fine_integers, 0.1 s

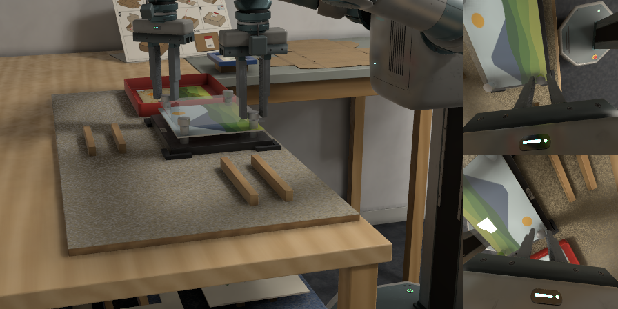R 627 -95 85, -1 0 -100, 77 -63 0, 32. L 483 108 84, 0 0 -100, -100 1 0, 32. Base. Camera 882 1459 452, -24 -92 -31, -97 26 -1
62747,-9506,8474,-28383,-13411,70,3166,48340,10846,8374,22130,-22282,28,3169,0,0,0

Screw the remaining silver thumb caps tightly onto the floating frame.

62773,-9553,8473,-22660,-21723,29,3166,48333,10843,8384,28054,-14110,13,3169,-1,10,0
